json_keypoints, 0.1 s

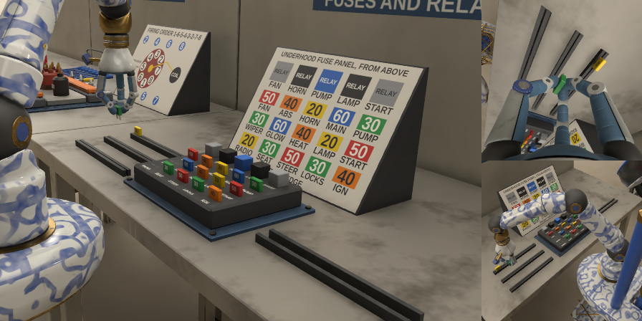R 429 369 982, 0 0 -100, 100 -1 0, 4, tips 0 -13 145, 6 6 143, -6 6 143. Base. Camera -113 -846 1258, 58 76 -29, 80 -60 3
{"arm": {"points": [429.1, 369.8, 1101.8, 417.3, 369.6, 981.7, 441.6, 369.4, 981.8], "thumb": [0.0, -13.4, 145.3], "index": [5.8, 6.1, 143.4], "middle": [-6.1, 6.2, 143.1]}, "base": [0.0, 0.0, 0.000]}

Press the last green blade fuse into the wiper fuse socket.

{"arm": {"points": [429.6, 321.9, 1108.5, 417.9, 320.6, 988.7, 437.9, 320.5, 988.4], "thumb": [0.0, 1.8, 137.0], "index": [-7.6, -4.8, 132.7], "middle": [7.0, -3.9, 133.4]}}
